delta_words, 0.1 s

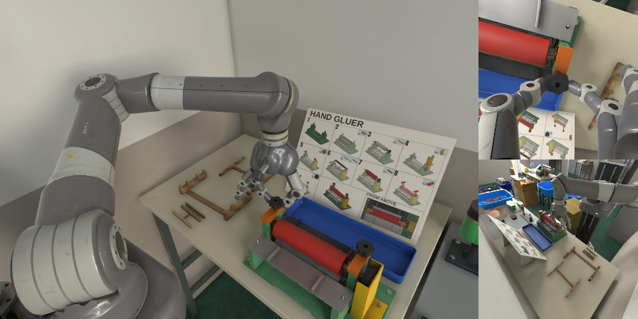R 47 493 549, 0 100 0, -85 0 53, 26, tips 0 -27 175, 30 98 175, 0 23 177, -30 94 176. Base. Camera 1518, -6 55 83, 99 10 0

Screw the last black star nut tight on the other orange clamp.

R left 1 up 1 close 15t500521492i500496501m500471487r500500500 B500500500
